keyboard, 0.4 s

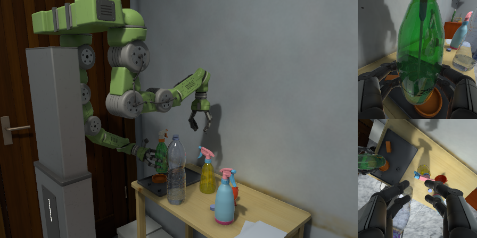R 108 350 1345, 1 100 0, 96 0 -27, 30, tips 19 -23 147, 18 23 146, -18 24 147, -18 -23 147. L -96 572 1466, 92 29 -27, -28 -1 -96, 66, tips 18 43 146, 18 -40 141, -18 -40 140, -18 44 146. Base. Camera 681, 0 22 98, 100 1 0

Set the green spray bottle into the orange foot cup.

L> a14 f16 s23 e1 x15
